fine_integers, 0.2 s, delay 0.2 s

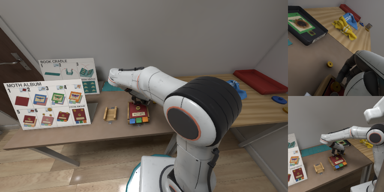R 486 199 55, 0 1 -100, 24 -97 0, 11, tips 24 43 154, 25 91 156, 9 61 97, -14 57 86, -31 56 78. Base. Camera 22 162 594, 71 4 -70, 6 -100 0
48629,19883,5539,-31137,-3752,-79,1132,2360,4315,15438,2458,9095,15573,930,6058,9660,-1407,5704,8622,-3075,5649,7796,0,0,0

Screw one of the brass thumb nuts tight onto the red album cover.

48617,19569,5610,-30488,-7686,-162,0,2502,5400,15041,2679,8045,15160,931,6099,9795,-1411,5693,8744,-2958,5652,7873,2,14,2
